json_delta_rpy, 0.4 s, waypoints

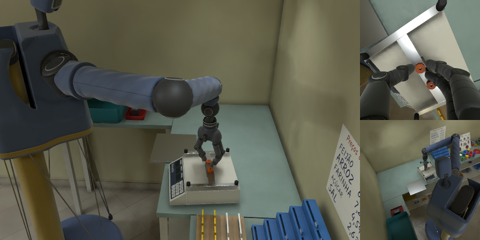R 604 -480 129, 1 0 -100, 51 -86 1, 24, tips 0 -24 176, 15 23 178, -15 23 178. Base. Camera -79 -1553 1048, 39 78 -49, 89 -45 -1

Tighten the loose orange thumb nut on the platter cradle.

{"arm": {"position": {"x": -0.2, "y": 0.2, "z": 0.1}, "rotation": {"roll": 0.1, "pitch": 0.6, "yaw": -0.9}, "grip": 0.12, "thumb": {"thumb_x": 0.0, "thumb_y": 3.5, "thumb_z": 0.0}, "index": {"index_x": 0.0, "index_y": -4.5, "index_z": 0.0}, "middle": {"middle_x": 0.0, "middle_y": -4.0, "middle_z": 0.0}}}
